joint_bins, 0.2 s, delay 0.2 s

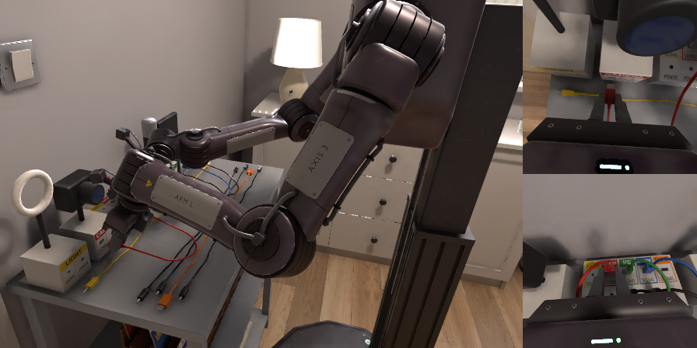R joints 32 -9 -45 57 26 -51 23, 670 46 79, 70 0 -71, -1 -100 0, 17. L joints 22 29 -29 88 -51 -59 80, 569 194 48, 43 0 -90, -1 -100 0, 17. Torso joints 785. Base. Camera 125 759 567, 19 -87 -45, -97 -24 5

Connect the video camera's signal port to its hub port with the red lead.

128 128 128 126 127 130 129 0 132 126 127 122 129 129 125 0 128 128 128 128
